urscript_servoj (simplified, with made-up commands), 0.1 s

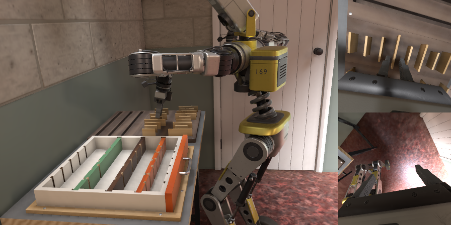R joints 95 97 -68 126 106 -111 32, 270 -395 211, 0 0 -100, 0 -100 0, 110. L joints 99 58 -111 133 72 -80 103, 360 219 56, 21 10 -97, 43 -90 0, 26. Torso joints 387. Base. Camera -431 1212 455, 57 -77 -30, -82 -58 -6
right: servoj([1.6496, 1.6845, -1.1888, 2.1937, 1.8451, -1.9448, 0.5607])
right: rq_move(0)
left: servoj([1.7345, 1.0043, -1.9319, 2.3166, 1.2539, -1.3974, 1.8012])
left: rq_move(196)
set_torso([0.387])
set_base([0.000, 0.000, 0.0000])

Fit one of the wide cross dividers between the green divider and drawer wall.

left: servoj([1.7256, 1.0062, -1.9361, 2.3167, 1.2422, -1.3912, 1.8009])
set_base([0.000, 0.000, -0.0002])
